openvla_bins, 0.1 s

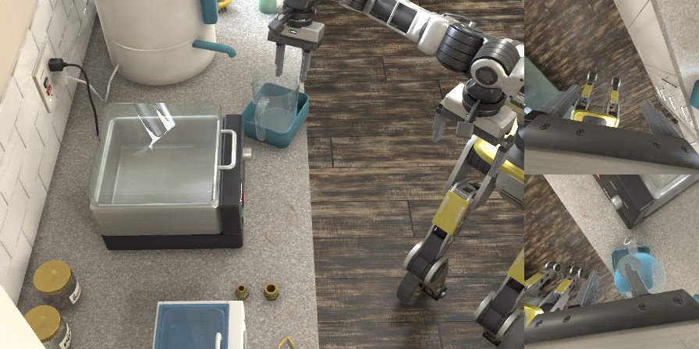R 65 -226 1420, -8 82 57, -93 -27 26, 46. L 370 -42 1157, 3 63 77, -71 -54 46, 110. Camera 1174, -3 -63 -77

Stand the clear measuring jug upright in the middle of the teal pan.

done
